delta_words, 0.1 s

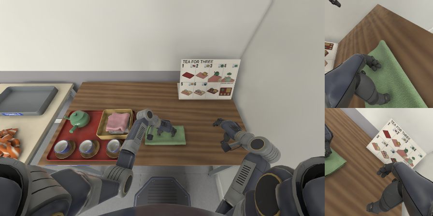R 296 595 262, -3 99 15, -15 -16 98, 79, tips 15 0 125, 24 93 126, 6 94 126, -10 40 66, -21 40 59. L 23 748 322, 0 100 1, -100 0 -1, 69, tips 15 -4 124, 24 -89 125, 6 -89 125, -10 -41 66, -21 -39 59. Base. Head 0 54. Camera 766, 0 81 58, 100 0 0

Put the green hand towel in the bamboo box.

R right 0 open 1t500501500m500500500r500500500l500500500 L left 1 down 6 tipaway 0 open 1t500499500i499499500m500499500r500500500l499500500 B500500500
